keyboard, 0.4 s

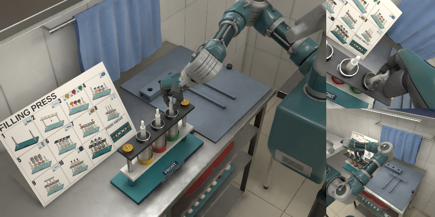R 18 807 881, 1 100 1, -75 0 66, 3, tips 16 34 124, 16 59 126, 7 45 63, -10 43 56, -22 42 50. Base. Camera 1036, -1 68 73, 100 1 0

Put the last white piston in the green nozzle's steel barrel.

> d1 f4 thumb -1 -13 4 index -2 12 4
